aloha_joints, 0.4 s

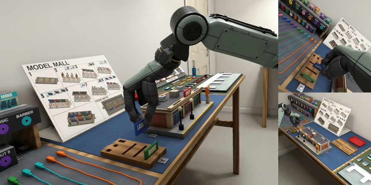R joints -23 16 94 -25 -80 40, 651 160 92, 3 -1 -100, 94 -33 3, 1, tips 20 46 148, 31 66 150, 8 66 150, -13 50 68. Torso joints 756. Base. Camera 523 670 281, 24 -95 -21, -97 -23 -10
[-0.393, 0.271, 1.649, -0.436, -1.400, 0.691, 0.01, 0.020, 0.046, 0.148, 0.031, 0.066, 0.150, 0.008, 0.066, 0.150, -0.013, 0.050, 0.068, 0.756, 0.000, 0.000, 0.000]

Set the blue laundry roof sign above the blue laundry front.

[-0.263, 0.172, 1.935, -0.365, -1.519, 0.508, 0.00, 0.021, 0.057, 0.144, 0.029, 0.061, 0.148, 0.008, 0.062, 0.147, -0.013, 0.050, 0.068, 0.756, 0.000, 0.000, 0.000]
